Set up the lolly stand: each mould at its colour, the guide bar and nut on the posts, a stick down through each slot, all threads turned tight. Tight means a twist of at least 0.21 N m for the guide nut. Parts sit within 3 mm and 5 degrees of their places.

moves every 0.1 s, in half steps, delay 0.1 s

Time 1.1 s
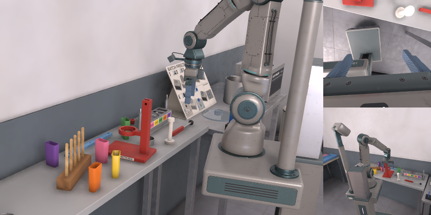C517 R534616650500600500520500598110e584506598

hold
B503500495
B511500481
B521499462
B530498445
R500500503 B535498437
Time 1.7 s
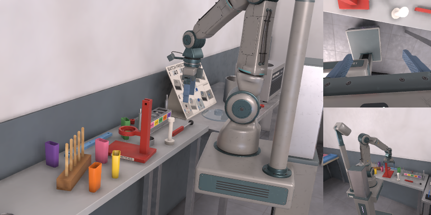C517 R533616655500600500527500596110e580506600

R501500502 B537498436
B535498439
B530498448
B521499463
B511500483
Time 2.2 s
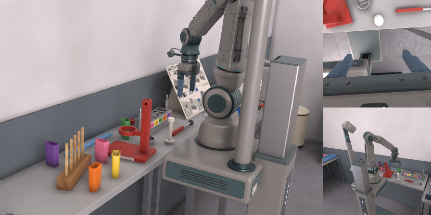C517 R531616672500600500547500588110e565506608

hold
R500500497
hold
R498500501
hold
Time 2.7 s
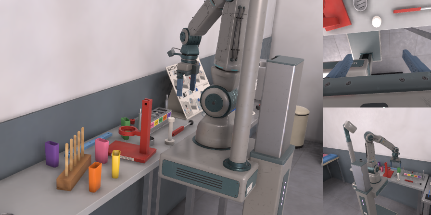C517 R531616673500600500549500587110e563506610

hold
R491500489500498500462
R480498475500494500500
R462496454500490500500
R444494435500486500500
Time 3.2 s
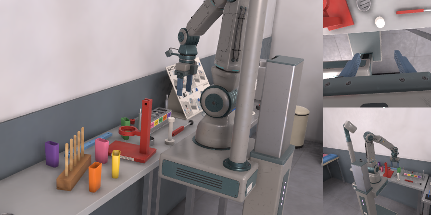C517 R528616670500600500546500589072e564506609

R430494418500484500500
R422494408500482500500
R420494405498480501500
R419492404498480501500
R419492404498480501500
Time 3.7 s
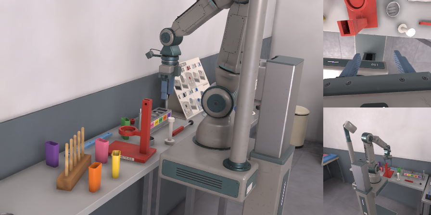C517 R510614648500600500532500595072e570506606

R419492404498480501500
R419494404498480501500
R417494402498480501500
R417494402498480501500
R419498404498480501500
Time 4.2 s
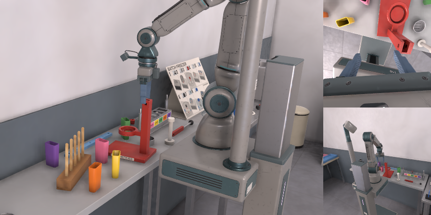C517 R489612622500600500514499599072e563506607

R420512405498480501500
R424532410498482501500
R434564425498486501500
R449590444498488501500
R471610467
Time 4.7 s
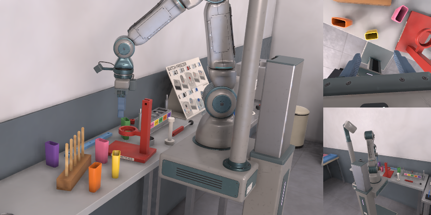C517 R471621600500600500498500600072e542507606

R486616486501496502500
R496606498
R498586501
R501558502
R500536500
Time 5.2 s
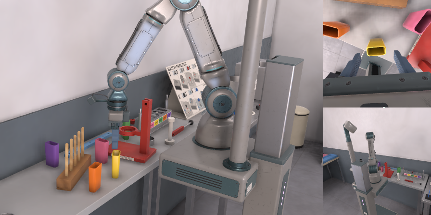C517 R468648596500600501496499600072e515515604

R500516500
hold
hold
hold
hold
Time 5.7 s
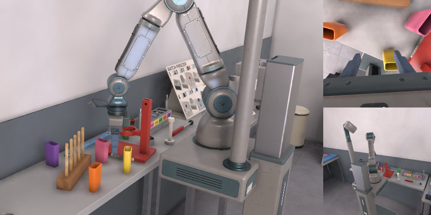C517 R468650596500600500496500600072e513516604

hold
R509500508
R518500519500502500500
R536500538500506500500
R547502552500506500500
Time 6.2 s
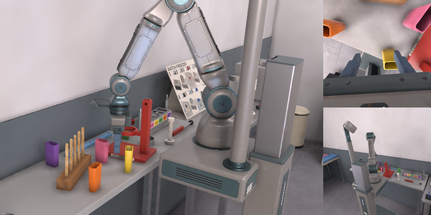C517 R472650600500600501497499600072e515515606

R547514552499506498500
R536530540
R519540520500502500500
R508542506
R501534502
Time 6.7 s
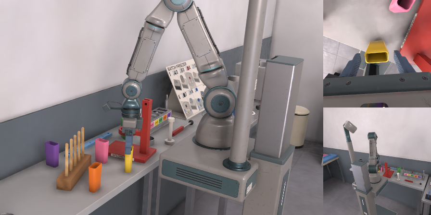C517 R480657609500600500501500600072e514516610

R500524500
hold
hold
R500500500
hold
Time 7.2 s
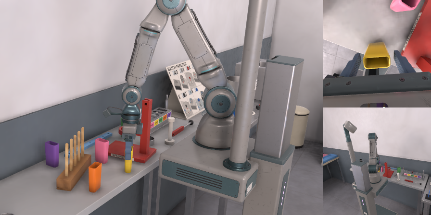C517 R480661609500600500501500600072e508519610

R500500500500500500476
hold
hold
hold
R500498500
R500484500
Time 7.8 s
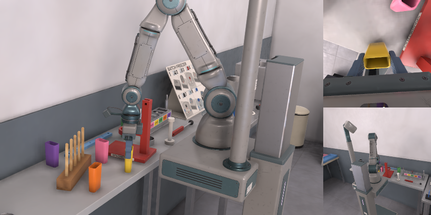C517 R480661609500600500501500600051e508519610

R500466500
R501434502
R499406506
R500386518500496500500
R496384537499490498500
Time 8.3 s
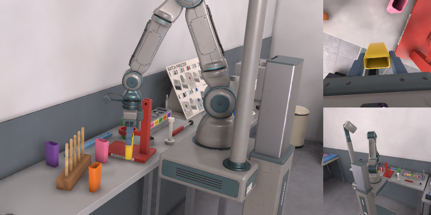C517 R480645610500600500500500600051e522512610

R492404566499482498500
R488432595500474500500
R488462618502470499500
R490480630502468499500
R494490632502466499500
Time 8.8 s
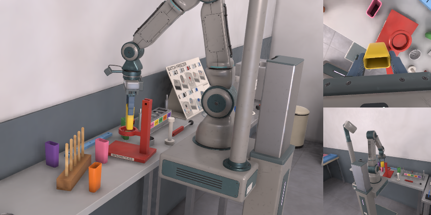C517 R477626632500600500480500598051e539507612

R500490632500464500500
R506490630501464502500
R510490629501464502500e475512539
R514490628502464499500
R519488627502462499500
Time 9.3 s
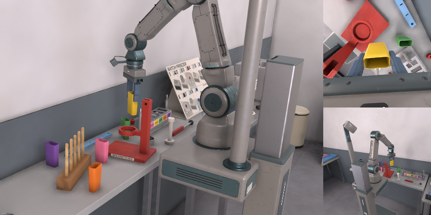C517 R478623670500600499447501585051e531511625

R526488626502464499500
R530490625501464502500
R532490624501464502500
R537490625502464499500
R542494621502466499500
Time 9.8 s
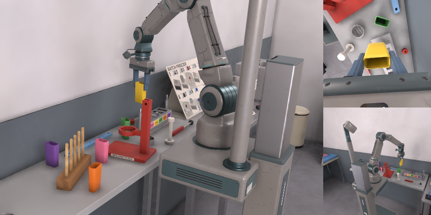C517 R485620703500600499422500563051e528517641

R544508614500466500500
R539546595500472500500
R529582570502480499500
R513596538503488500500
R504588515
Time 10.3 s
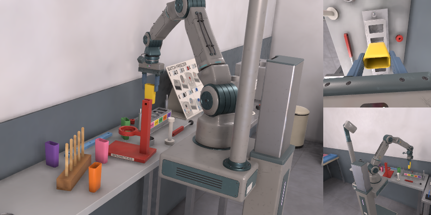C517 R494631725500600499411501545051e527525656

R503564503
R500538500500500500500
R499516498
hold
hold
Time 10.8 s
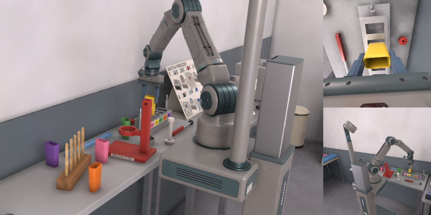C517 R494644725500600500410500544051e525531663

hold
R500506497
R501514494498502501500
R500522497
R500528500
R500538500
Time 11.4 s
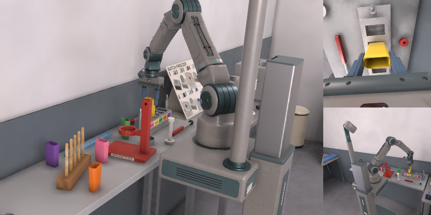C517 R494647725499600499410500545051e525533665

R502546499
R502542499e486522514
R500536500
R499524498
R500516500
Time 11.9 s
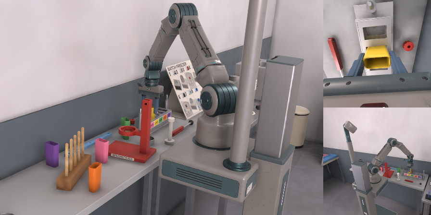C517 R494657725499600499410500545051e522537668

R500508500
R500504500
hold
hold
R500502500500500500521
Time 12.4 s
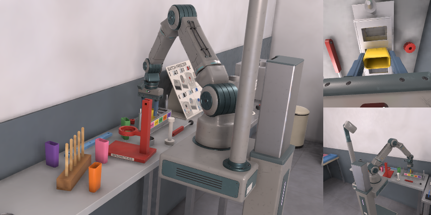C517 R494659725499600499410499545051e522538669

hold
hold
hold
R500490500
R500476500
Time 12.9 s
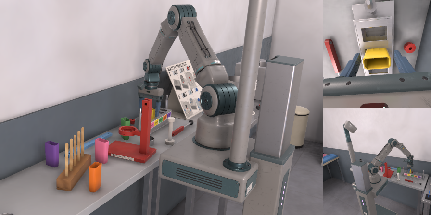C517 R494659725499600499410500545072e522538669

R498452494
R494426484
R482426456
R464454418500502500500
R450484391
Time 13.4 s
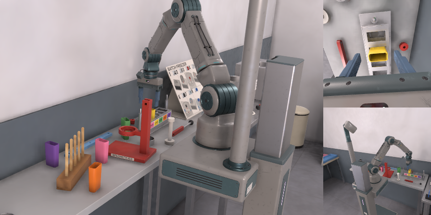C517 R491645718499600499411499545072e524530661

R446500381499504498500
R448504380
R448504380500502500500e475476438
R448504380500502500500e476480437
R449504381500504500500e479484440
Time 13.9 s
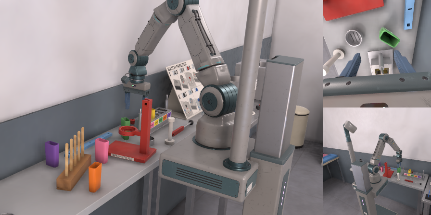C517 R478644687500600500412500547072e519522645

R449506381500504500500
R448504383
R446504381500502500500
R446504381500504500500
R448504380
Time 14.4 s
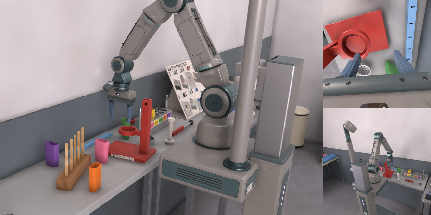C517 R465646655500600500413500549072e514519629

R448504380498502501500
R451506390498502501500
R458508405500502500500
R471514433
R485522466
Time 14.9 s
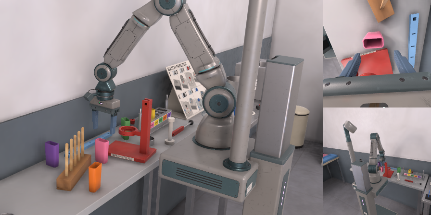C517 R453647627500600501414500551072e508520616

R495520491
hold
R500502500
R500500500
R500500500
R502506499
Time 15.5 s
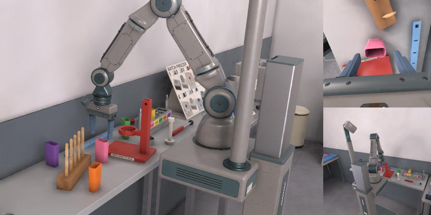C517 R452651624500600500414500551072e504522615

R503516497e489506493
R505530496
R503542497500502500500
R502544499
R500534500
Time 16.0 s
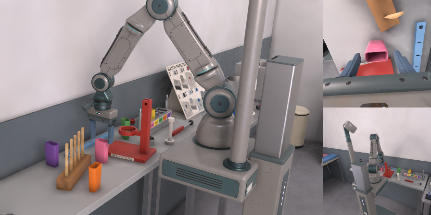C517 R452656623500600500414500552072e500525614

R502520499
hold
hold
hold
R500500500500500500476
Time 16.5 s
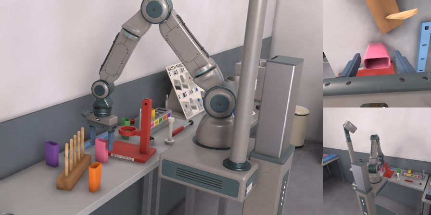C517 R452661623500600500415500552072e497527615

hold
hold
hold
R501492502
R501478502500500500496
R501452502
